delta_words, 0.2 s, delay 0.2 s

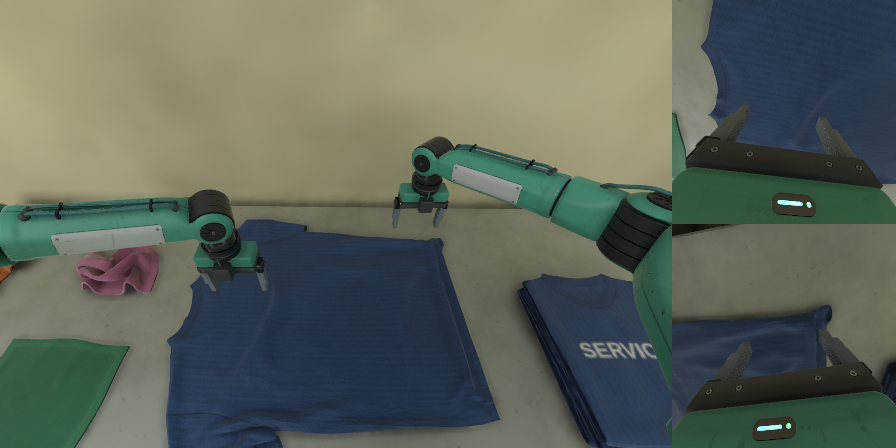R 215 579 564, 1 100 0, 100 -1 2, 100. L -212 564 361, 0 100 -1, 100 0 0, 100. Base. Head 0 46. Camera 1474, 0 72 69, 100 0 0

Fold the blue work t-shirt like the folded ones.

R right 9 down 3 away 2 tipaway 0 close 16 L left 5 down 3 away 76 tipaway 0 close 15 B500500500
